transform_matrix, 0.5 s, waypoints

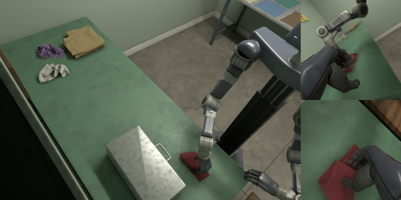R 476 52 834, 2 -37 -93, -6 93 -37, 40, tips 15 20 124, 21 74 125, 4 75 125, -12 75 122, -28 76 109. L 331 276 922, 10 -46 -88, -18 86 -47, 45, tips 15 -17 124, 21 -77 125, 4 -77 125, -13 -77 121, -28 -79 109. Base. Camera 1059 201 2041, -39 -45 -80, -83 55 10
right matrix: -0.998 -0.058 0.025 0.476 -0.063 0.926 -0.372 0.052 -0.001 -0.373 -0.928 0.834; gripper: 0.040; thumb: 0.015 0.020 0.124; index: 0.021 0.074 0.125; middle: 0.004 0.075 0.125; ring: -0.012 0.075 0.122; little: -0.028 0.076 0.109
left matrix: -0.979 -0.179 0.095 0.331 -0.203 0.863 -0.463 0.276 0.001 -0.473 -0.881 0.922; gripper: 0.045; thumb: 0.015 -0.017 0.124; index: 0.021 -0.077 0.125; middle: 0.004 -0.077 0.125; ring: -0.013 -0.077 0.121; little: -0.028 -0.079 0.109
base: 0.000 0.000 0.000

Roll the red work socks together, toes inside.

right matrix: -0.998 -0.058 0.024 0.476 -0.063 0.926 -0.372 0.049 -0.001 -0.373 -0.928 0.832; gripper: 0.027; thumb: 0.015 0.025 0.124; index: 0.021 0.068 0.125; middle: 0.004 0.068 0.125; ring: -0.012 0.066 0.122; little: -0.028 0.069 0.109
left matrix: -0.979 -0.179 0.095 0.331 -0.203 0.863 -0.463 0.276 0.001 -0.472 -0.881 0.923; thumb: 0.015 -0.016 0.124; little: -0.028 -0.080 0.109
